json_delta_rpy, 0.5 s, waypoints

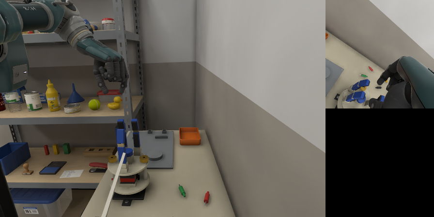R 407 -243 292, 2 -4 -100, 92 -39 3, 17, tips 16 24 124, 15 70 125, 7 43 74, -10 40 66, -22 39 60. Base. Camera 389 -793 397, 26 92 -30, 96 -29 -4

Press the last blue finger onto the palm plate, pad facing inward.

{"done": true}
